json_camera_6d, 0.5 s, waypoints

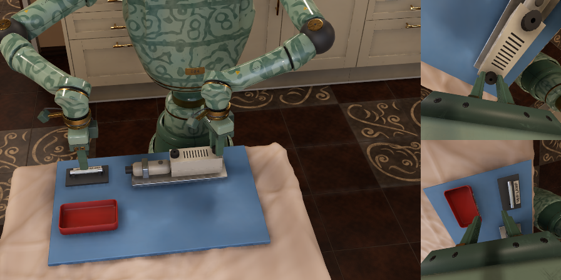R -330 48 1535, -1 76 64, -13 -64 76, 46. L 17 21 1643, 0 76 65, -44 -58 68, 25. Base. Camera 1949, 0 -76 -65
{"right": {"position": [-0.330, 0.048, 1.535], "rotation": [-0.992, 0.074, -0.107, -0.129, -0.641, 0.757], "gripper": 0.046}, "left": {"position": [0.017, 0.021, 1.643], "rotation": [-0.896, 0.286, -0.339, -0.444, -0.583, 0.681], "gripper": 0.025}, "base": [0.000, 0.000, 0.000]}

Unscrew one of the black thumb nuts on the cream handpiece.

{"right": {"position": [-0.330, 0.048, 1.535], "rotation": [-0.992, 0.075, -0.106, -0.129, -0.641, 0.757], "gripper": 0.046}, "left": {"position": [0.017, 0.022, 1.642], "rotation": [0.082, 0.649, -0.757, -0.997, 0.050, -0.065], "gripper": 0.019}, "base": [0.000, 0.000, 0.000]}
